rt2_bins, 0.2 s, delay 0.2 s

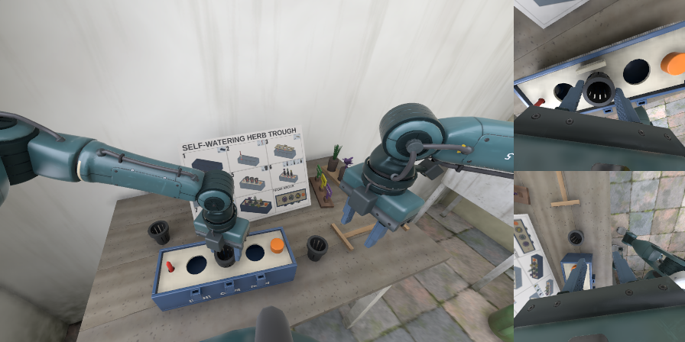R 367 -177 244, 0 0 -100, -86 -50 0, 48. L 381 99 111, 1 1 -100, -26 -96 -2, 55. Base. Head 4 38. Camera 115 6 574, 79 5 -62, 6 -100 0

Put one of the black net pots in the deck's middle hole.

0 128 128 128 128 128 128 144 128 128 125 128 128 128 133 128 128 128 128 128
